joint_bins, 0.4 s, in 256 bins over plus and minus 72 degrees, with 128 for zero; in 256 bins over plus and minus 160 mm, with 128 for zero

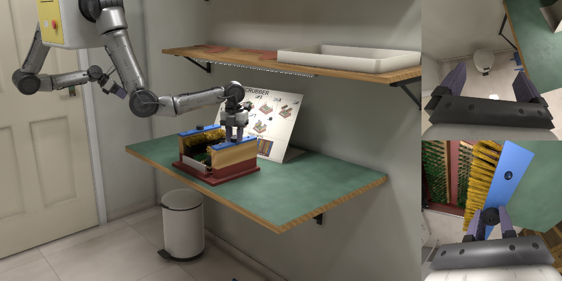R joints 4 19 34 87 13 -100 117, 358 -557 155, 0 0 -100, 49 -87 0, 29. L joints -33 13 10 126 -143 48 -28, 318 287 205, 72 -26 -65, -34 -94 0, 92. Torso joints 607. Base. Camera -617 -1698 638, 57 76 -31, 79 -61 -3

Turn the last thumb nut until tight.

129 126 130 128 125 127 133 54 128 128 128 128 128 128 128 249 128 128 128 128
